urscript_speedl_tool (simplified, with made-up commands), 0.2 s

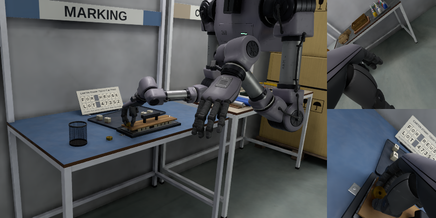R -143 448 1380, 0 100 0, -75 0 67, 20, tips 14 29 124, 22 65 126, 5 63 125, -12 43 56, -28 40 51. L 136 241 745, 0 100 0, 65 1 76, 96, tips 15 12 123, 26 -105 124, 5 -106 125, -16 -106 122, -40 -102 103. Base. Camera 501, 1 26 97, 100 -5 0

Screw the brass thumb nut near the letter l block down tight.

right: speedl(in_tool([0.001, 0.004, 0.001, 0.03, 0.01, 2.00]), a=5)
right: rq_move(242)
right: set_thumb([0.000, 0.000, 0.000])
right: set_index([0.000, 0.000, 0.000])
right: set_middle([0.000, 0.000, 0.000])
right: set_ring([0.000, 0.000, 0.000])
right: set_little([0.000, 0.000, 0.000])
left: speedl(in_tool([0.000, 0.000, 0.000, 0.00, 0.00, 0.00]), a=5)
left: rq_move(0)
left: set_thumb([0.000, 0.000, 0.000])
left: set_index([0.000, 0.000, 0.000])
left: set_middle([0.000, 0.000, 0.000])
left: set_ring([0.000, 0.000, 0.000])
left: set_little([0.000, 0.000, 0.000])
set_base([0.000, 0.000, 0.00])
